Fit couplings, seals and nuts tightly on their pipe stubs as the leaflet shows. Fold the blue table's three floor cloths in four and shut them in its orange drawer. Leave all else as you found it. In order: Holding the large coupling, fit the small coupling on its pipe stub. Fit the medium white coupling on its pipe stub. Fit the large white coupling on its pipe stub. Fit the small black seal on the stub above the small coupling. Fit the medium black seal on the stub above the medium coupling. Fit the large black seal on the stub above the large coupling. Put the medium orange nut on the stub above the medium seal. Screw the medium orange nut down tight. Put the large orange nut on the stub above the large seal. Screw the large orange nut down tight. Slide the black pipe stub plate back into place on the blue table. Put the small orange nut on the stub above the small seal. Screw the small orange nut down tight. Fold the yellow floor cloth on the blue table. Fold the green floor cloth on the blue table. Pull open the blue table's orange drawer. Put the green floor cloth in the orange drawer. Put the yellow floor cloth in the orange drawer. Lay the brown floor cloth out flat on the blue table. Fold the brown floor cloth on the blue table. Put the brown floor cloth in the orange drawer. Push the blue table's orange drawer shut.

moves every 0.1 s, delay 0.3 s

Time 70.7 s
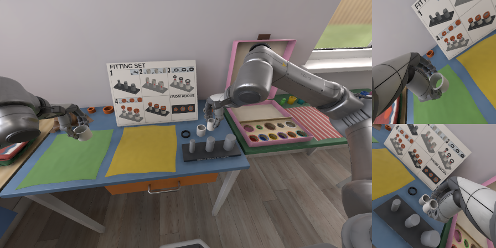C542 R524586350499600501467499594022t515531634i526570636m507568635r488546560e619557320 L399590343500600500514500401041t514479634i527421636m507423635r489453560e348566252 E492542

R473500481500509500500t504535485m499484492e462476522 Lt497479496m500507498
R479502484500507500500t504535486m499484493e470478516 Lt497479496m500508498
R489506490t504534486i497479493e483491508 Lt497478495
R497507496t504535486m500485493e496496502 Lt497478495
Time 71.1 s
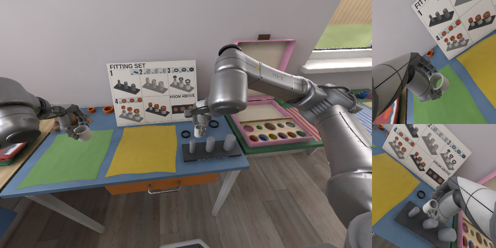C542 R511587341499600501482498598022t515531634i526570636m507568635r488546560e601556331 L399591343500600500514500401041t514480634i527421635m507424635r489453560e348566252 E492542

R501506499t504534486e502499500 Lt497478495
Rt502527490i497483494m500488495r500501500 Lt497478495
Rt502523492i497485495m500490496 Lt497478495
Rt502523492 Lt497478495
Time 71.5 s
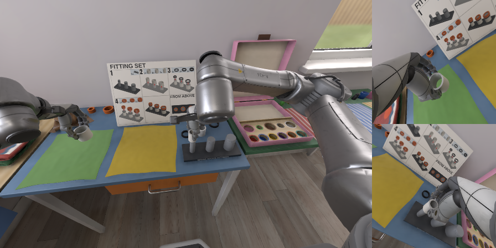C542 R506589338499600501486498599022t515531634i526570636m507568635r488546560e593549336 L399590343500600500514500401041t514480634i527421635m507424635r489453560e348566252 E492542

Rt502524492 Lt497478495
Rt502525492 Lt497479495
Rt503527490i497484494m499489495 Lt497479495
Rt503529490i497483494m499488495 Lt497478495
R502500500t503529490 Lt497478495
R502501500501500501500t503531489i497482494m500487495e504497499 Lt497478495
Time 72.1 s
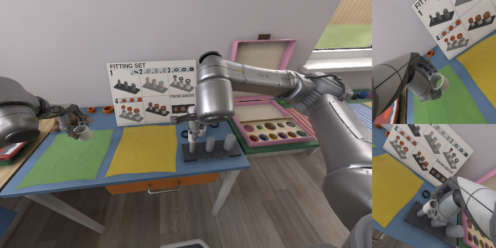C542 R506589338499600501486499599023t515530634i526570636m507568635r488547560e593548336 L399590343500600500514500401041t514480634i527421635m507424635r489453560e348566252 E492542

R502502500t503531489e504491498 Lt497478495
R502502499t503531489e505491498 Lt497478495
R502503499500500501500t503530489e504495498 Lt497478495
R502503499t503530489e502501499 Lt497478495
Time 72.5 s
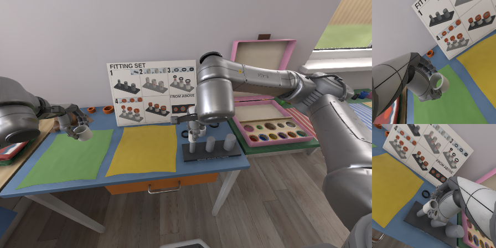C542 R507590338499600502486498599022t515531634i526570636m507568635r488547560e594548335 L399590343500600500514500401041t514480634i527421635m507423635r489453560e348566252 E492542

R502504499t503529490m499488495e502503499 Lt497478495
R501504499t503529490i497483494 Lt497478495
R501505499t503528490 Lt497479495i497512498
R500506499t503528490 Lt498479495
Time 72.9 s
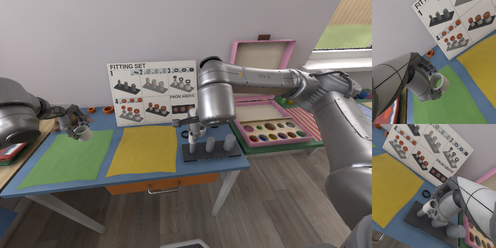C542 R507591338498600502486498599022t515531634i526570636m507568635r488547560e595546335 L399591343500600500514500401041t514480634i527421635m507423635r489453560e348566252 E492542

R501508499t503528490 Lt498478495
R501509499t503528490 Lt498479495m500508497
R501510499t503528490 Lt497479495
R501510499t503528490 Lt497479495
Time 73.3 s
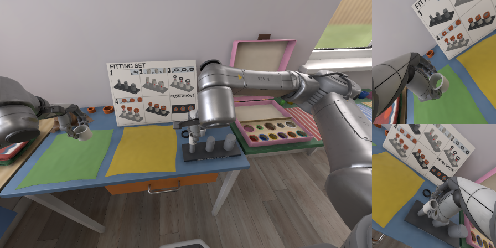C542 R507593338498600502486498599022t515531634i526570636m506568635r488547560e596547335 L399590343500600500514500401041t514479634i526421636m507423635r489453560e348566252 E492542

R501509499t503528490 Lt497479495
R501509499t503528490 Lt497478495
R501510499t503528490 Lt497478495
R501510499t503528490 Lt497478495
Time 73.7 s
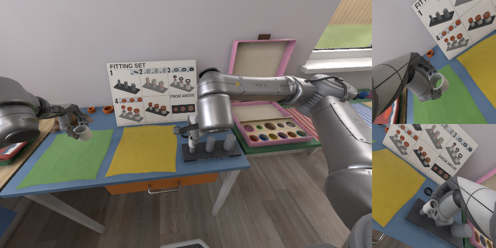C542 R507598338498600502486498599022t515531634i526570636m506568635r488547560e596549335 L399590343500600500514500401041t514479634i526421636m507423635r489453560e348566252 E492542

R501509500t502528490 Lt497478495
R501509500t502528490 Lt497478495
R501507499t502528490 Lt497478495
R501503499t502528490 Lt497478495
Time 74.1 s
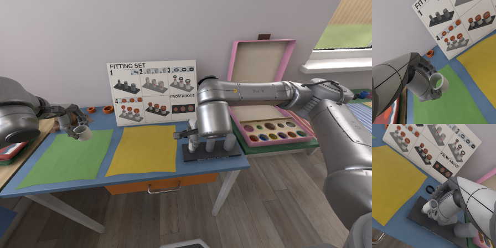C542 R507602338498600502486498599022t515531634i526570636m506568635r488547560e596552335 L399590343500600500514500401041t514479634i526421636m507423635r489453560e348566252 E492542

Rt502528490 Lt497478495
Rt502528490 Lt497478495
Rt502528490 Lt497478495
R501501499t502528490 Lt497478495
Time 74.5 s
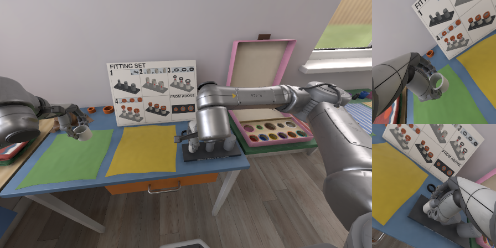C542 R507605338498600502486498599022t515531634i526570636m506568635r488547560e596554334 L399590343500600500514500401041t514479634i526421636m507423635r489453560e348566252 E492542

R501502499t502528490 Lt497478495
R501503499t502528490 Lt497478495
R501504500t502528490 Lt497478495
R501503500t502528490 Lt497478495
R501502499t502528490 Lt497478495i499513497
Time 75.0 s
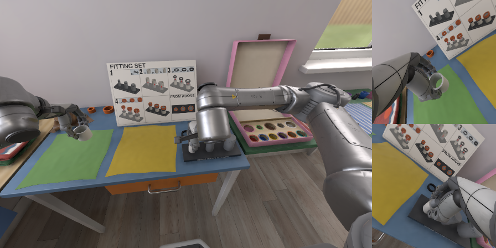C542 R507606338498600502486498599022t515531634i526570636m506568635r488547560e596554334 L399590343500600500514500401041t514479634i526421636m507423635r489453560e348566252 E492542

R501502499t502528490 Lt497478495
R501502499t502528490 Lt497478495
R501503499t502530489i497482494m500487495 Lt497478495
Rt503534486i497479492m500485493 Lt497478495
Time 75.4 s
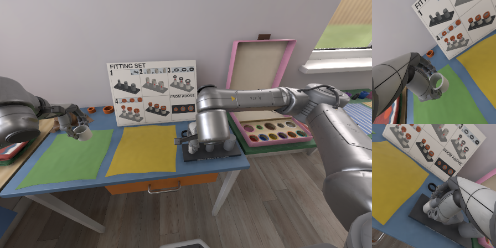C542 R507607338498600502486498599022t515531634i526570636m506568635r488547560e596555334 L399590343500600500514500401041t514479634i526421636m507423635r489453560e348566252 E492542

R501504499t503538484i497478491m500484492 Lt497478495
R501505499t504539483i497477491m500483492 Lt497478495
R501505499t504540482 Lt497478495
Rt504540482i496477491 Lt497478495
Rt504539482 Lt497478495
Rt504539483i495478491 Lt497478495
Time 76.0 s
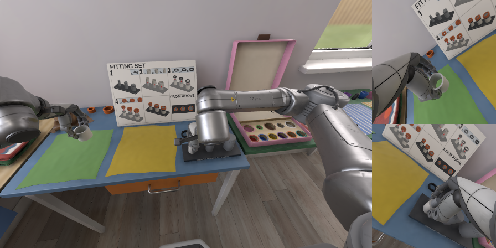C542 R507607339497600502486497599021t515531634i527569635m507568635r488547560e596556335 L399590343500600500514500401041t514479634i526421635m507423635r489453560e348566252 E492542

Rt503538484m499484493 Lt497478495
Rt503537484i496478492 Lt497478495
Rt503537484i497478492 Lt497478495
Rt503537484 Lt497478495
Rt503537485 Lt497478495
R501504499t503536485m499485493 Lt497478495
R501502499t503536485 Lt497478495
R501501499t503536485i496479492 Lt497478495
R501499499t503536485 Lt497478495
R501498499t503536485 Lt497478495
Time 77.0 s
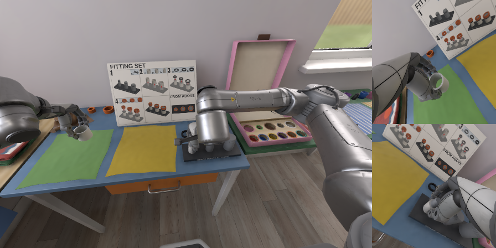C542 R507607339497600502486497599022t515531634i526569635m506568635r488547560e596556335 L399590344500600500514500401041t514479634i526421635m507423635r489453560e348566252 E492542

R501497499t503537484 Lt497478495
R501496499t502529489i498482493m501489495 Lt497478495
Rt501527491i498483494m501490496 Lt497478495
Rt501527491 Lt497478495
